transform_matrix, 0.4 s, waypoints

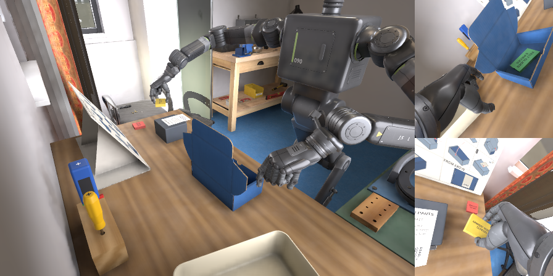R 462 -513 122, 0 0 -100, 89 -46 0, 29, tips 15 15 124, 15 74 125, 6 45 63, -10 42 56, -22 42 51. L 484 238 138, 12 -7 -99, -84 53 -14, 47, tips 15 -5 125, 15 -89 125, 7 -44 74, -10 -41 66, -22 -40 59. Base. Camera 897 515 553, -50 -70 -51, -82 58 0
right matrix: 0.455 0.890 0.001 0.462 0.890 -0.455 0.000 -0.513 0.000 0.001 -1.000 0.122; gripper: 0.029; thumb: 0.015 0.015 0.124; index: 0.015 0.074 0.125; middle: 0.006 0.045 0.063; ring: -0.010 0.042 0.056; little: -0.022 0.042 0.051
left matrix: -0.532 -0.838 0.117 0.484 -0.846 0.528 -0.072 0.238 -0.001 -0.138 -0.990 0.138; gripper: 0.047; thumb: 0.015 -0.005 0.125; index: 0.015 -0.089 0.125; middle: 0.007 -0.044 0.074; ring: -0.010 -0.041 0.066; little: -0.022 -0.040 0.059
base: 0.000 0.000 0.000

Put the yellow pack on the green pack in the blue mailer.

right matrix: 0.212 0.977 0.002 0.457 0.977 -0.212 -0.002 -0.345 -0.001 0.002 -1.000 0.128; gripper: 0.014; thumb: 0.016 0.038 0.120; index: 0.017 0.053 0.120; middle: 0.007 0.045 0.063; ring: -0.010 0.042 0.057
left matrix: -0.532 -0.838 0.117 0.484 -0.847 0.527 -0.073 0.239 -0.001 -0.138 -0.990 0.137; thumb: 0.015 -0.004 0.125; index: 0.015 -0.090 0.125; middle: 0.007 -0.044 0.073; ring: -0.010 -0.040 0.065; little: -0.021 -0.039 0.058
